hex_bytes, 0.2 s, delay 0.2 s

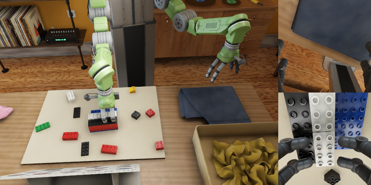R -152 759 622, 0 100 0, -11 0 99, 39, tips 18 -29 130, 18 27 129, -18 27 130, -18 -27 130. L 387 681 805, 0 100 0, -90 0 -43, 126, tips 18 74 147, 18 -74 147, -18 -74 147, -18 74 147. Base. Camera 824, -2 71 71, 100 2 0

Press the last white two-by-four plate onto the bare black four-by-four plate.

8038E87F38047FF7F0AA0800800800800800800800800800800800800800800800800800800000800800800800800800800800800800800800800800800
